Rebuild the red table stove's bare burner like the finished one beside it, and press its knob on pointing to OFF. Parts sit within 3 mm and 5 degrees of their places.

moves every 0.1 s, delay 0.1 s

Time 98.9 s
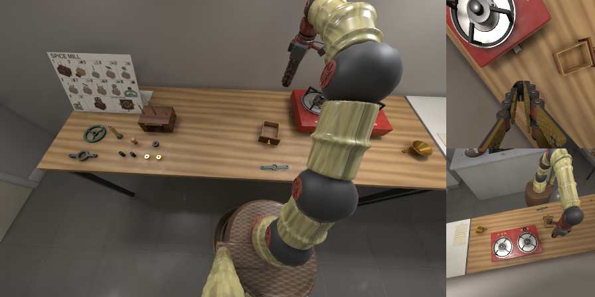C562 R580625412501600503443503418011e560544307

R552478482499513500500
R552479482499514500500
R552478482500514499500
R552478482500514499500
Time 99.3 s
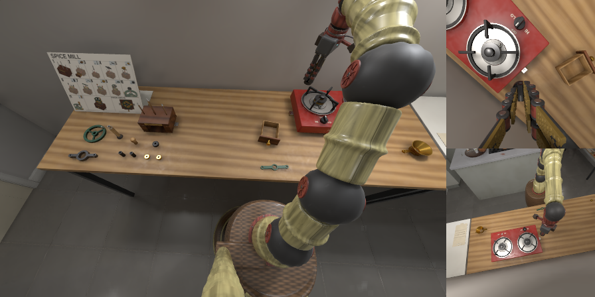C562 R605616405501600502426502433011e570543303

R551478482500513500500
R551480482499513500500
R552482483499513500500
R553485482499514499500
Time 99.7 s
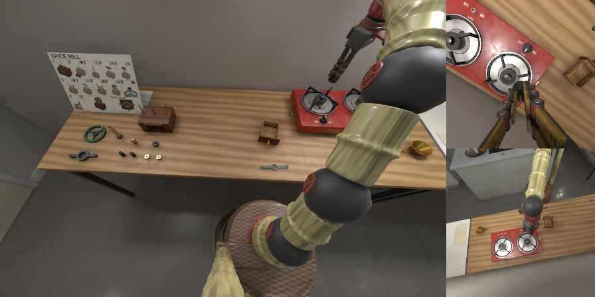C562 R623608399501600502416502446011e577544303

R554486482500514499500
R554490481500514499500
R554494481500513500500
R553501481500513500500
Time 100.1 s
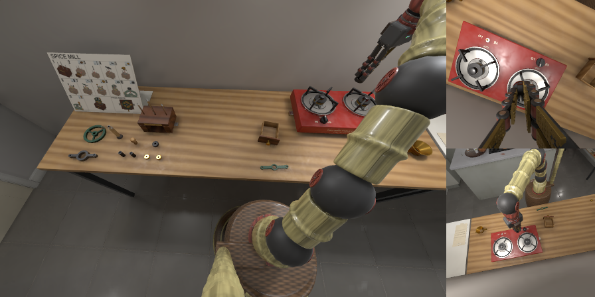C562 R649603391501600501406501466011e591550305

R553506482500513500500
R550515482499512499500
R547524483499511499500
R539535485500511499500
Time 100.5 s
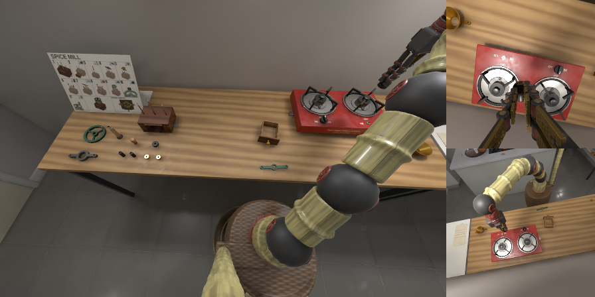C562 R668606385500600500402500481011e601557306

R533542487500510500500
R524547490500508499500
R517552493500507499500
R509552495500506499500
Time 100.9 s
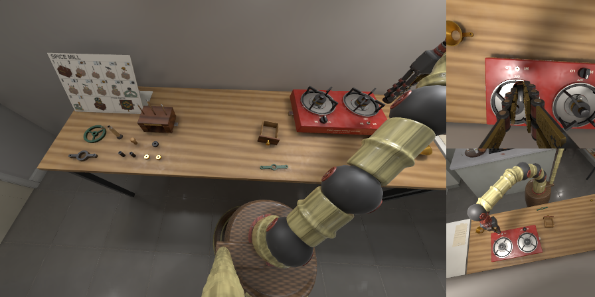C562 R684627380500600499400500497011e609565306

R504548496500505500500
R501537498
R499526498500502500500
R498512499
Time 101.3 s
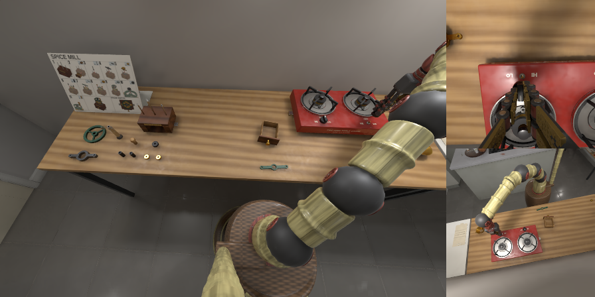C562 R686645379500600499400500503011e611568306

R498503499
hold
hold
hold
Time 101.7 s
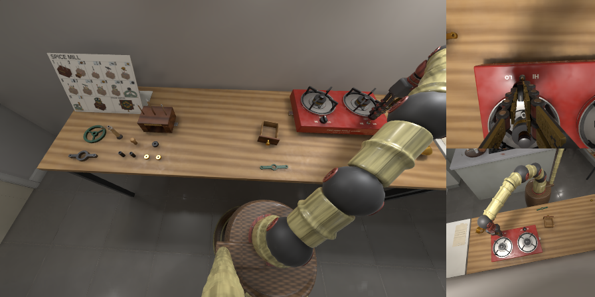C562 R686648379500600499400500504011e611568306

hold
R498498499
R497498499
hold
R498497498
hold
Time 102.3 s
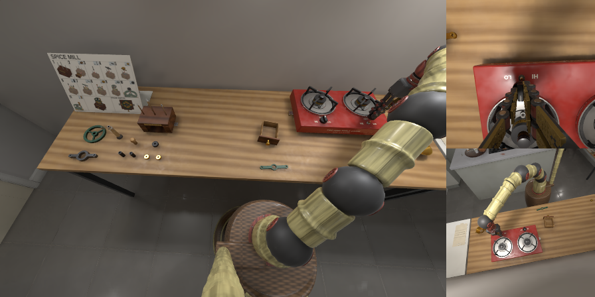C562 R686648379500600499400500504011e611568306

hold
R497500492501500498500
R495501486501500496500
R495502486
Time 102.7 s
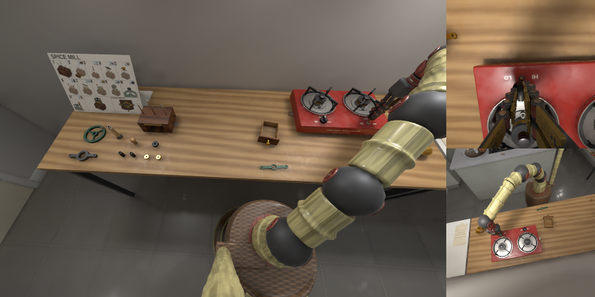C562 R686648378500600499400501504011e610566305

R497503491501500498500
R499507496
R500507499
R498506499
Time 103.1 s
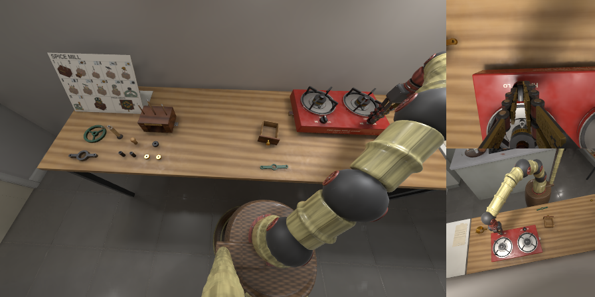C562 R685651374504600501400504504011e608562302

R498506498
hold
R499500498
hold
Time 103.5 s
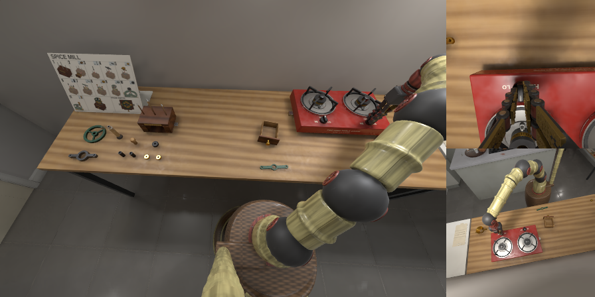C562 R685653374504600501400504504011e608562302

hold
R499503498
R498506498
R498508498
R498511498
R498514498
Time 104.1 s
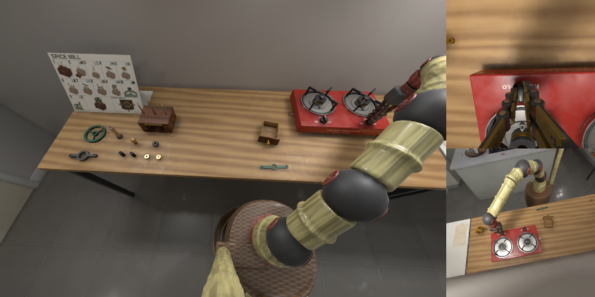C562 R685653375504600501400504504011e608563303

R498516498
R498519497
R498522497
R498524497
